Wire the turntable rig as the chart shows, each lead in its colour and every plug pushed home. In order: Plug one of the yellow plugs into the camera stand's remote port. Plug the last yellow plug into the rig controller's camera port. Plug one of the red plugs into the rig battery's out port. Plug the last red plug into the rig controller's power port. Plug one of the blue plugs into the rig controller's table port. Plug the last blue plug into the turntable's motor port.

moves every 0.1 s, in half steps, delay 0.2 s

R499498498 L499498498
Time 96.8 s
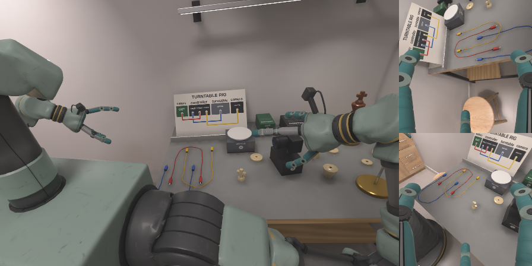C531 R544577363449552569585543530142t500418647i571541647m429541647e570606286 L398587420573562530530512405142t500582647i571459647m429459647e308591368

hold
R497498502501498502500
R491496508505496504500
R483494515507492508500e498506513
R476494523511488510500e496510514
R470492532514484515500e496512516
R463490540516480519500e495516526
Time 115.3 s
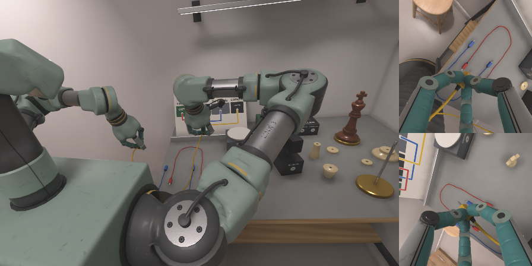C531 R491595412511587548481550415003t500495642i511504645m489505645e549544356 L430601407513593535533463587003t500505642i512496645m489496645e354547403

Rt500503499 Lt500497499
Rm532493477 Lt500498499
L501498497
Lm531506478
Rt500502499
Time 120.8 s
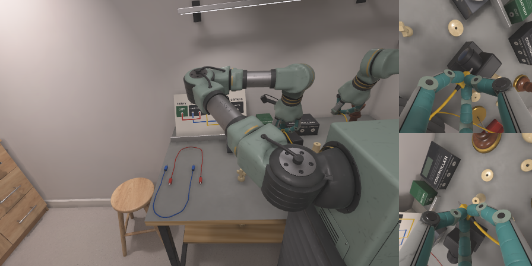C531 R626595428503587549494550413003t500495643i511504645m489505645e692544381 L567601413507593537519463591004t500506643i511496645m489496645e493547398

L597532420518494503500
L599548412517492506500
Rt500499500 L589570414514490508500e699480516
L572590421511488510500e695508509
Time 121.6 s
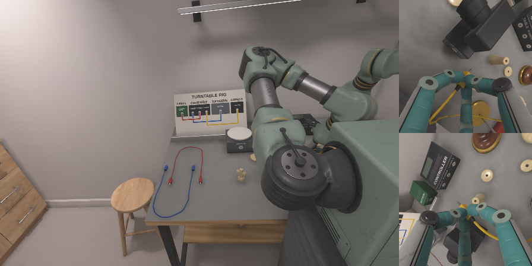C531 R627595428503587549494550413004t500494643i511504645m489505645e692544381 L590616394498587548516452587004t500506643i511496645m489496645e540538404

L463616512525490515500e579586500
L463596524524492514500
L468570533519494512500
L476548535514496508500
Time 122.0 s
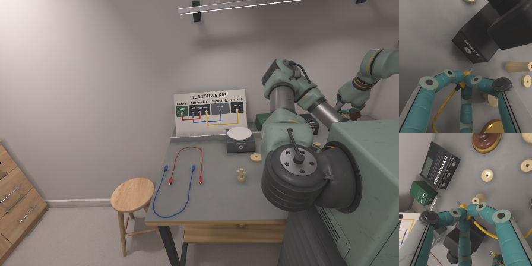C531 R627595428503587549494550413004t500494643i511504645m489505645e692544381 L588634392489583555515446583004t500506643i511496645m489496645e557550404

L483526526
L490512515
hold
hold
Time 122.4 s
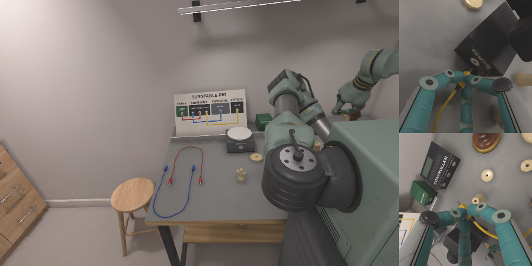C531 R627595428503587549494550413004t500494643i511504645m489505645e692544381 L584645398482576563516439578004t500506643i511496645m489496645e561558404

hold
Lt501500501
Lt501500501
hold
L496498498t501500500
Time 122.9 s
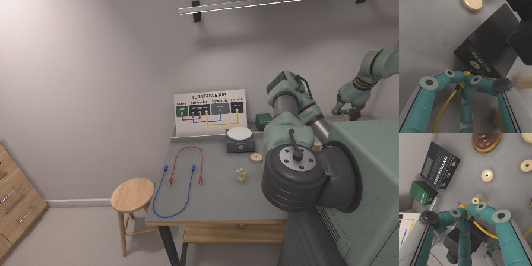C531 R627595428503587550494550413004t500494643i511504645m489505645e692544381 L583646399482575563516439577004t500506643i511496645m489496645e560558404

Lt501500500
Lt501500500
Lt501500500
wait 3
L497496502502500499500
L495496507503500498500
L495496512
L496496514504500500500
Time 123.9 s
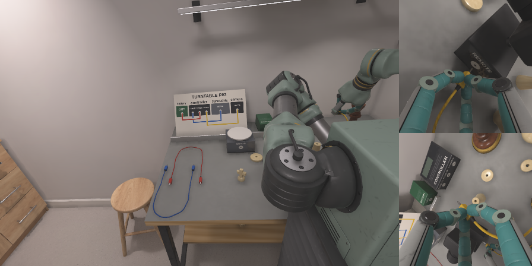C531 R627595428503587549494550413004t500494643i511504645m489505645e692544381 L583646399482575563516439577004t500506643i511496645m489496645e560558404

L496498514507498500500e492514502
L497500511512500500500e499516503
L497502511514500501500t501500501e504522502
L497502511514500501500t501500501e505522501
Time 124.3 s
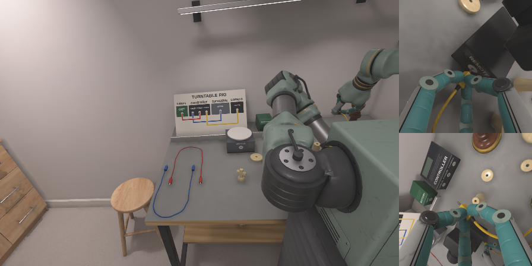C531 R627595428503587549494550413004t500494643i511504645m489505645e692544381 L583646400482574565515437576004t500506643i511496645m489496645e559558405

L496502514t501500501e498522501
L496502516507500500500t501501500e490516503
L495500519t501501500m531508478e481510507
L496498521t501501500e478510506
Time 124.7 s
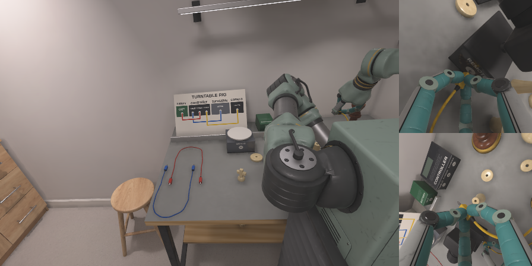C531 R627595427503587550494550413004t500494643i511504645m489505645e692544381 L583646402482570569515433572004t500506643i511496645m489495645e561561404

L497498523t501500500
L496498525t501500500
Lt501500500
Lt500487491i475515482m526515482
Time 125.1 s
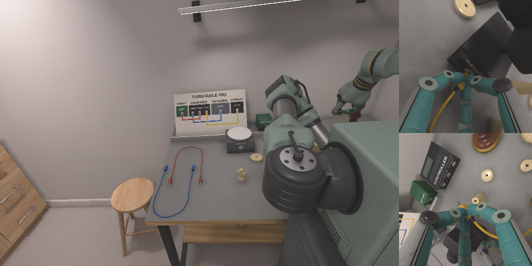C531 R627595427503587550494550413004t500494643i511504645m489505645e692544381 L582646403481569570516432572005t500506643i511494645m489493645e559562405

Li475515481m526515481
hold
Lt500492495i474514480m527514480
Lt500493496m528513480
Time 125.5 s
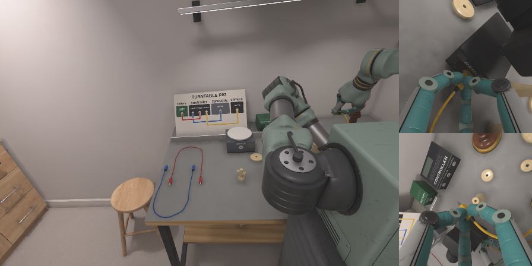C531 R627595428503587550494550413004t500494643i511504645m489505645e692544381 L582646405481569570515432572003t500503641i511494645m488494645e557563405

Lt500494496
L497498511
L496498514i473514480
L497498518t500494497m529512480
L496498521t500495497
Li473514480
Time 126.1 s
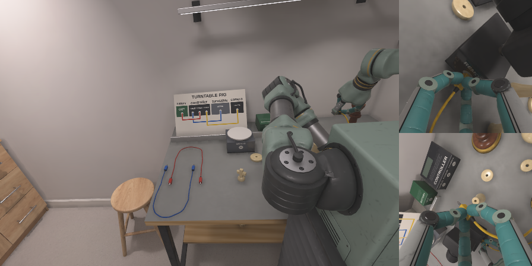C531 R627595427503587550494550413004t500494643i511504645m489505645e692544381 L582646405481569570516432571002t500502640i511494645m488495645e557563406

Lt500493495i475515481m526514481
hold
hold
hold
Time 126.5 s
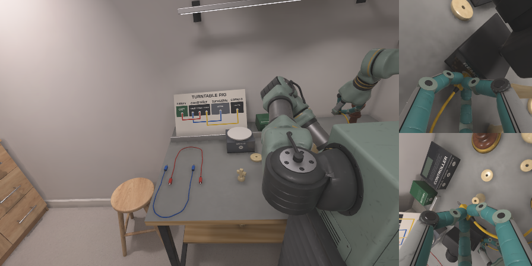C531 R627595427503587550494550413004t500494643i511504645m489505645e692544381 L582646406481569570516432571002t500501640i510494645m488494645e556563406

hold
Lm527513481
hold
Li475514481
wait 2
R497510515503504501500 L498498504t500495497i480511487m521510487
R495522535504508500500 L499498498t500498499i493504496m508503496
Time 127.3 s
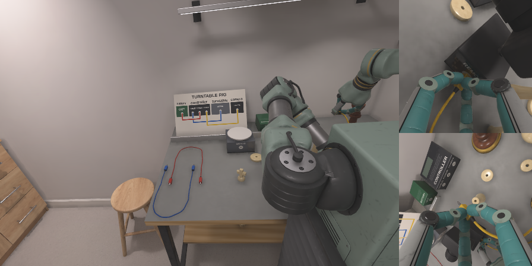C531 R627595427503587550494550413004t500494643i511504645m489505645e692544381 L582646407481569570516432571001t500501639i510494645m488495645e556563406

R494542561509514499500 L500496496t500501500i501500500m499500500
R496558581511516498500 L499492491
R502574594512516500500 L502482483t500502500i501499500m499499500
R508584597509514499500 L507470473t500501500i499500499m501500499
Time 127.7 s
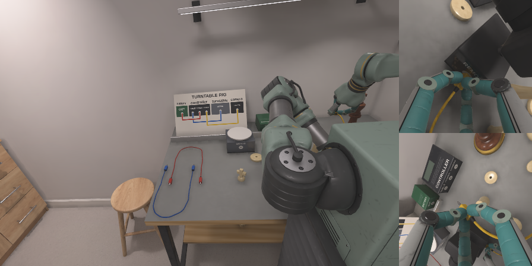C531 R626599433505586551491552415004t500494643i511504645m489505645e691547383 L582646406481569570515431571004t500502639i512493645m486495645e557563406

R518594594507512500500 L514446469502502499500t500502500i500499499m500499499
R525602587504510500500 L521424472499506498500t500512507i500499501m502498501e509436488
R533612576 L532398479497512495500t500508505i496502499m505501499e483420491
R535618568504504500500 L544380488492516493500t500508506i501500502m500499502e456416496
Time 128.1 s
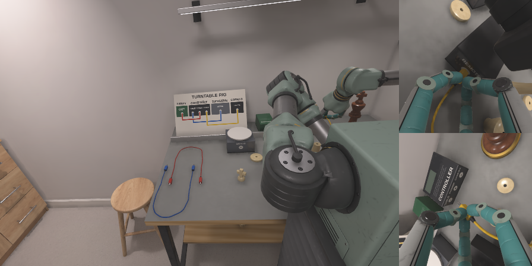C531 R628612448509584554484555418004t500494643i511504645m489505645e687557388 L583642403482568571516431571006t500504639i512493644m486494645e561558404

R533622560512498497500 L553372508489520490500t500500502i499501501m502501501e427426501
R530620555520492495500 L559370530488522491500i499501502m502501502e400448512
R524610549528486493500 L552378562485524490500t500496501i497502501
R518596543530482492500 L541390590485526490500t500496500i496502500m505502500
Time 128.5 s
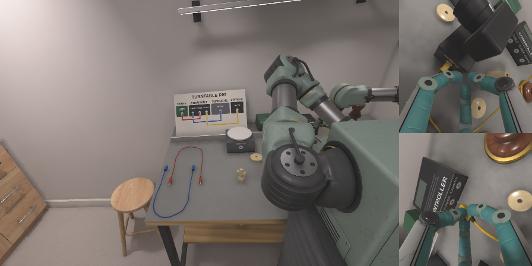C531 R633630459511582556483557420004t500494643i511504645m489505645e686572390 L591625402490572569519433572010t500512646i512493646m488493646e557545403

R512574537530482492500 L524408616488526491500t500495500i495503500m505503500
R506554531526484494500 L509424634489528490500t500495500i495503500m505503500
R503532521 L500442646492528491500i495503500m505503500e377602519
L495456651495528491500t500493496i491505494m510506494e397616514
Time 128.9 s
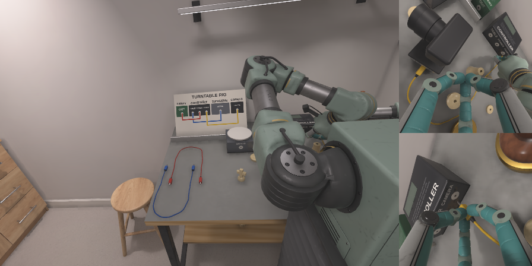C531 R636644467509573568491569428004t500494643i511504645m489505645e687586387 L598609415502577563525438574001t500508647i508496647m492495647e538544406

L495472654498528492500t500485491i481511487m519511487e426618508
L497486657499528491500t500479487i475514481m525515480e449610504
R499498498502500499500 L503502656502528492500t500475484i470517475m530518474
R499496498 L513514652504528491500i471517475
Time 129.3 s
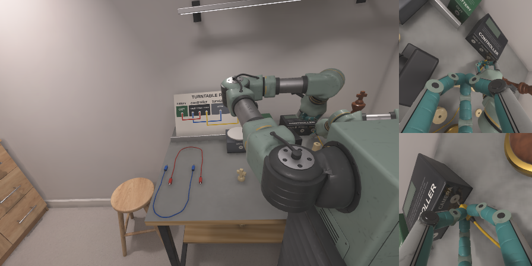C531 R636647469507568573495573432004t500494643i511504645m489505645e687590386 L599603438514580559533440573000t500506647i506496647m494496647e522558408

L527530646507528489500
L543544637507528489500
L559560625509526488500
L572572611509524488500
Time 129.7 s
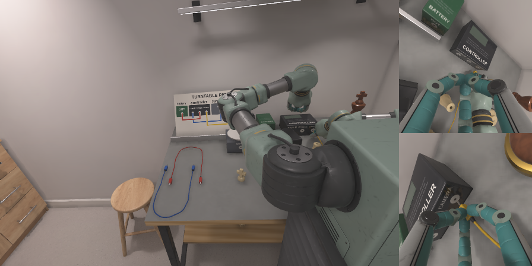C531 R636647469507568573495573432004t500494643i511504645m489505645e687590386 L601605461526578556540438568000t500505646i505496647m495496647e519572408

L581584596509522488500
L584590581507518489500
L581592564507514492500
L571588547505508493500
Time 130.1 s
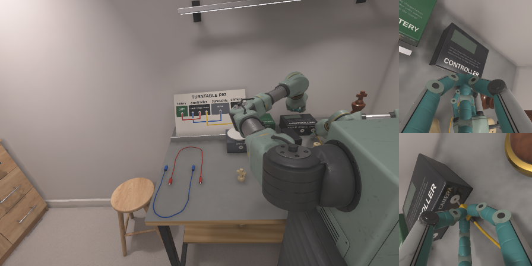C531 R636647469507568573495573432004t500494643i511504645m489505645e687590386 L611616479537575554544434561000t500505646i505496647m495496647e529582408

L554578529
L537566516505502497500
L523552503
L511540498
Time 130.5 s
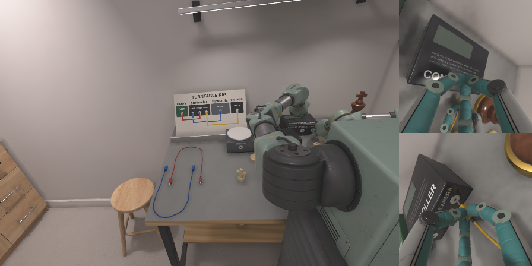C531 R636647469507568573495573432004t500494643i511504645m489505645e687590386 L621629488542573554545432558000t500505646i505496647m495496647e544589406

L504532495
L501528495
L500518496
hold
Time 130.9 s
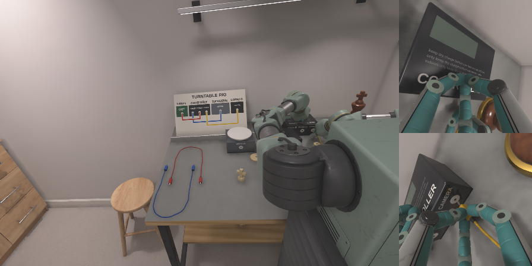C531 R636647469507568573495573432004t500494643i511504645m489505645e687590386 L623636488543572555545431556000t500505646i505496647m495496647e549592405

hold
hold
hold
R499498498
R500496500
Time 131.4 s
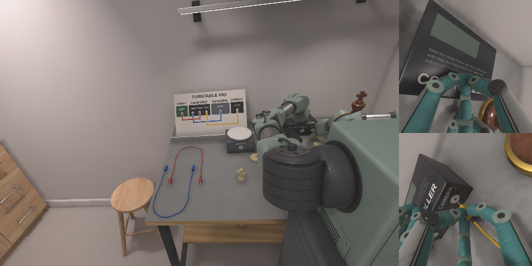C531 R636647469507568573495573432004t500494643i511504645m489505645e687590386 L623637488543571555545430556000t500505647i505497647m495497647e549593404

R502494503
R502494508
R502494511
R500496512
R501496513
R501496513
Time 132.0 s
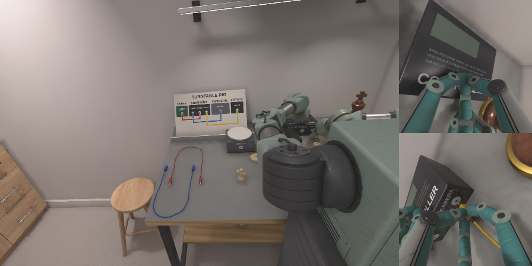C531 R637647470507568573495573432004t500494643i511504645m489505645e687590386 L623637488543571555545430556000t500506647i505497647m495497647e549593404

R502496515
R502498515
R502498515
R502498515
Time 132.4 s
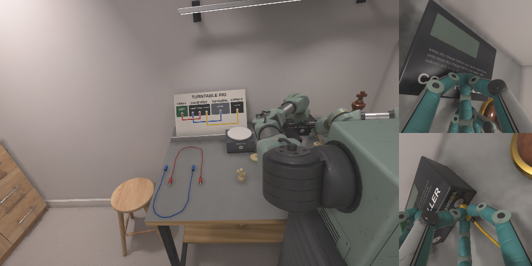C531 R637647472507568573495573432004t500494643i511504645m489505645e686590387 L623637488543571555545430556000t500506647i505497647m495497647e549593404

R502498515
R501498518
R502498520t500500501
R502496520
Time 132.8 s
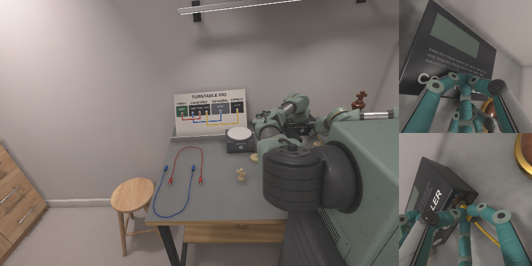C531 R637647473507568573495573432004t500494643i511505645m489505645e685589387 L623637488543571555545430556000t500506647i505497647m495497647e549593404

hold
hold
R501498509
hold
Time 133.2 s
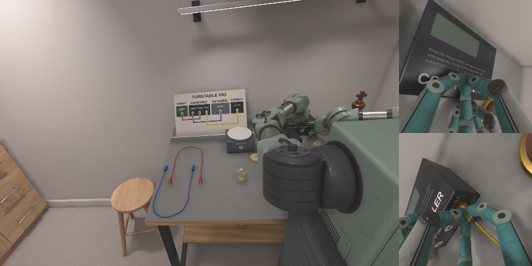C531 R637647475507568573495573432004t500495643i511505645m489506645e685589388 L623637488543571555545430556000t500506647i505497647m495498647e550593404

hold
R500498504i474490482m524490483 L498494497
R500498500i490498496m510498496 L496480498
R501496497t500499500i500501500m500501500 L485464495497500502500
R498492492i500501500m500501500 L468450489495498503500
R497482483t500498500i501501500m499501500 L438448481488490507500
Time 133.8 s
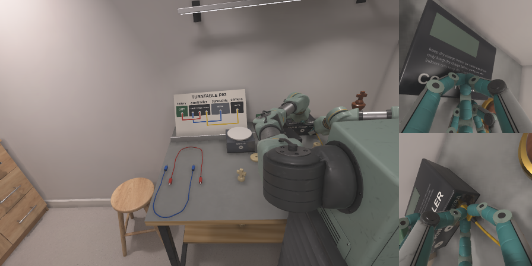C531 R637647475507568573495573432004t500494644i512505645m489506645e685589388 L623637488543571555545430556000t500506647i505497647m495497647e549593404

R496470477500500500500t500499500i499500499m501500499 L412456473483480510500
R497446474496500500500t500496500i502502499m498502499 L389468465481468511500
R495422480491500501500t500501500i498500499m502500499 L377478463483456510500
R499394498480496502500t500497501i498500500m502499500 L370492464488448507500
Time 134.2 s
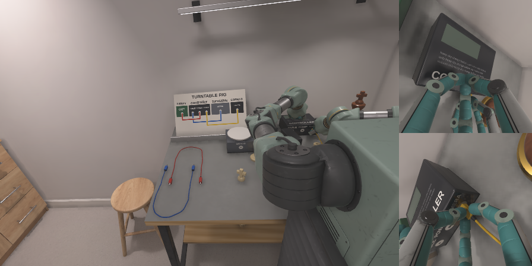C531 R637645474507568573495573432009t500493643i514506646m487507646e686589387 L617630487539575553544434561000t500505647i505497647m495497647e542590406

R502380520471490503500t500498503i498500501m501500501 L369508470493442504500
R512386556470482504500i498500502m501499502 L376530482501442502500
R519408588473476502500t500501502i497499501m502499501 L389548496506446499500
R517450613485470502500t500504501i496498501m503498501 L411560510509454499500
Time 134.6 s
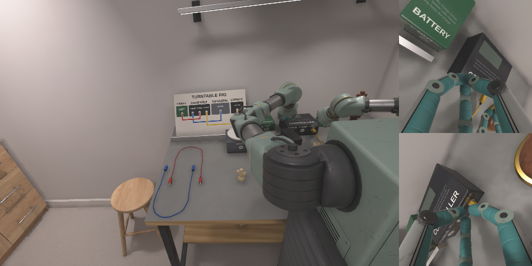C531 R637632473506573568495568427009t500490645i512507646m488507645e687579388 L598628482523580555530441575000t500505647i505497647m495497647e528589407

R510488624495470503500t500504500i495497500m504497500 L435562519508462498500
R499528609501472502500t500505500i495497500m504497500 L460554526504474500500
R494552589505476501500i495497500m505497500 L477544525503484501500
R491562556504482500500i495497499m505497500 L491526517
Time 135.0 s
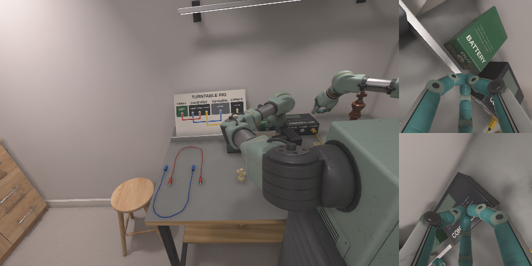C531 R639622485498581559504559419005t500492647i510506647m490506647e679572393 L583635482509579561512438578000t500505647i505497647m495497647e520594405

R495560531502488499500t500507496i490494494m509495495
R495552512502492499500t500515492i482489488m517490488
R498542501t500520488i475485481m524486481
R498538497t500525483i470482474m529483475 L498498497
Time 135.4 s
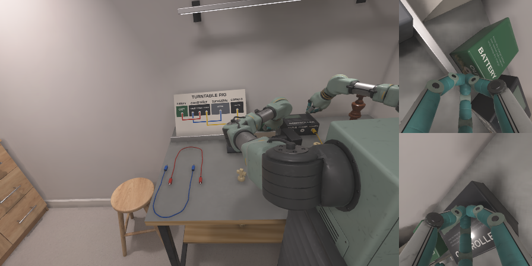C531 R638630500489580559513560421000t500494648i507504648m493504648e667579397 L579642486503578563505437578000t500505647i505497647m495497647e522597404

R498532497
hold
R499518494t500524484
hold
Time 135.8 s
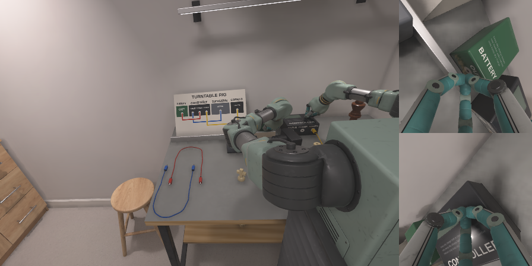C531 R638636501488580559515560421000t500495647i505504647m494504647e665582398 L580643486503578563505437578000t500505647i505497647m495497647e522597404

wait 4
L500498500
L501498502
hold
hold
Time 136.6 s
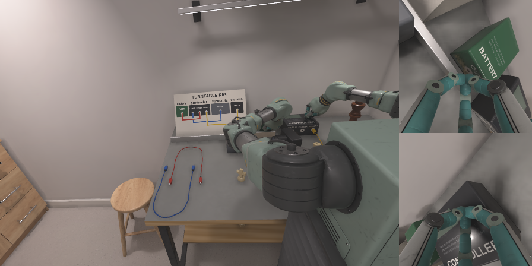C531 R638636501488579560515561422000t500494647i505503647m494503646e664583398 L579643486503578563505437577000t500505647i505497647m495497647e523597404

hold
L502500511499498498500
L502500520
L504500530
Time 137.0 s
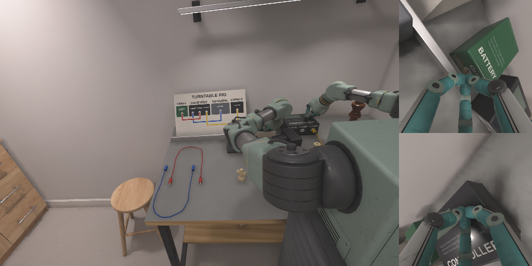C531 R638636501488579560515561422000t500494647i505503647m494503646e664583398 L580642486503578563505437577000t500505647i505497647m495497647e523597404

L504500535
L505500536
R498516497 L503500537
L501500546
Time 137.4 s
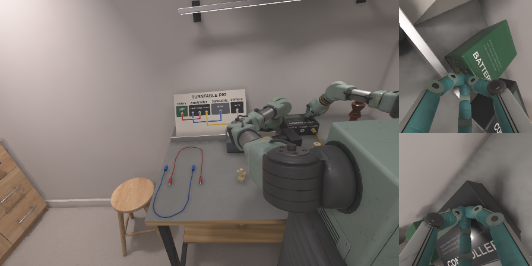C531 R638636500488579560515561422000t500494647i505502647m494503646e664583398 L580643490503578562504438578000t500503646i505495647m495495647e526596405

L499500547
L498500545
L499500538
L498498529
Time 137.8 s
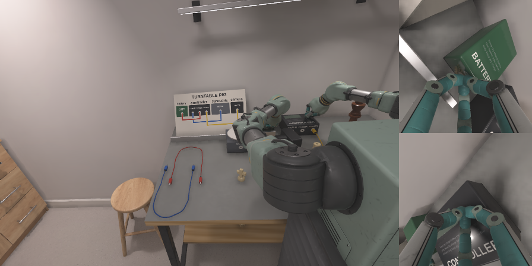C531 R638636500488579560515561422000t500494647i505502646m495502646e664583398 L581643495503578562504438578000t500502645i505494647m495494648e532594406

L498498520
hold
hold
hold
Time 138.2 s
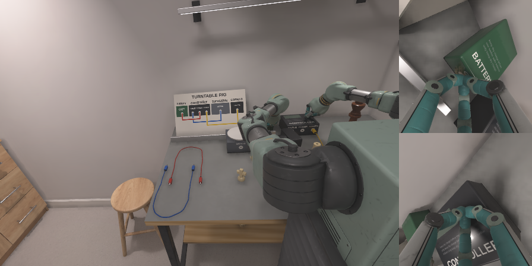C531 R638636500488579560515561422000t500494647i505502646m495502646e664583398 L581643499503578562504438578000t500502645i505494647m495494648e536593406

hold
L498498508
L497498511
L496498514
L498498513
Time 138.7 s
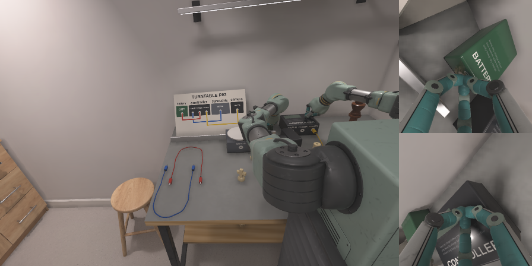C531 R638636500488579560515561422000t500494647i505502646m495503646e664583398 L581643499503578562504438578000t500502645i505494647m495494648e537593406

L497498511
hold
hold
hold
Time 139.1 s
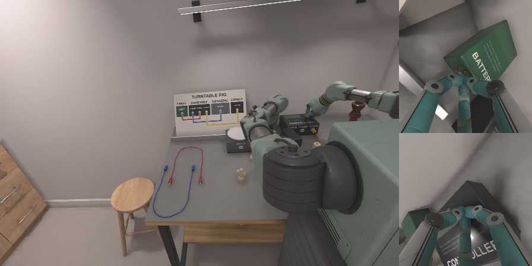C531 R638636500488579560515561422000t500494647i505502647m495502646e664583398 L581643500503578562504438578000t500501645i505494647m495494648e539592406

hold
L498496497t500483488i474519477m527519476
L497492483502498499500t500492495i484513488m516513487
L492474466500488500500t500506500i500504497m500504496
L481452448499478498500t500507501i503501499m497501499
L461436430496462498500t500509501i507497500m493497500
